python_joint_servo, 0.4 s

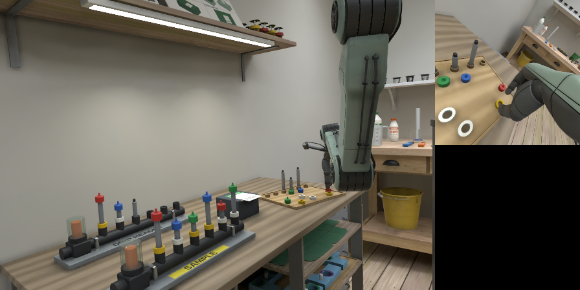R joints 78 18 93 -8 -73 20, 208 -618 59, 8 -4 -100, -11 -99 3, 18, tips 20 31 148, 20 83 150, 8 52 89, -13 49 80. Torso joints 655. Base. Camera 102 762 378, 40 -91 -10, -92 -40 -6
arm.servo_j([1.358, 0.317, 1.619, -0.144, -1.266, 0.347])
arm.gripper.move(0.018)
arm.move_thumb(0.020, 0.031, 0.148)
arm.move_index(0.020, 0.083, 0.150)
arm.move_middle(0.008, 0.052, 0.089)
arm.move_ring(-0.013, 0.049, 0.080)
torso.move(0.655)
base.move(0.000, 0.000, 0.000)

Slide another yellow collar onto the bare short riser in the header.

arm.servo_j([1.358, 0.303, 1.564, -0.142, -1.195, 0.348])
arm.gripper.move(0.017)
arm.move_index(0.020, 0.082, 0.150)
arm.move_middle(0.008, 0.053, 0.089)
arm.move_ring(-0.014, 0.049, 0.079)
